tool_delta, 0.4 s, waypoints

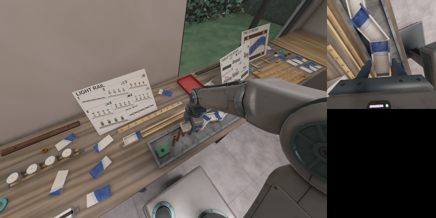R 144 561 296, 0 100 -1, 20 -1 -98, 60. Base. Head 60 54. Camera 717, 0 81 58, 100 0 0

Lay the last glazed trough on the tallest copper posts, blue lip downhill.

R464496462500500496505 B500500500
